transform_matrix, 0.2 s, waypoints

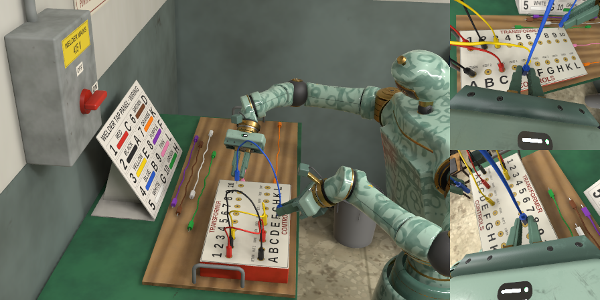R 642 -62 140, 32 65 -69, 90 -44 0, 14. L 558 132 138, 61 -49 -62, -62 -78 1, 14. Base. Camera 909 1340 993, -14 -87 -48, -99 16 1
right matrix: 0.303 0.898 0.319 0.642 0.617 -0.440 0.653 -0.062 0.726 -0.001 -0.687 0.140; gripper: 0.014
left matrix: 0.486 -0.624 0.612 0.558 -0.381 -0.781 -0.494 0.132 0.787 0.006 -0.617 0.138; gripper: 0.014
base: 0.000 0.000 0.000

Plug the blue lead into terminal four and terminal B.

right matrix: 0.302 0.898 0.319 0.642 0.614 -0.439 0.655 -0.064 0.729 -0.002 -0.685 0.140; gripper: 0.000
left matrix: 0.486 -0.624 0.613 0.558 -0.383 -0.782 -0.492 0.131 0.786 0.004 -0.619 0.138; gripper: 0.000
base: 0.003 0.028 0.034
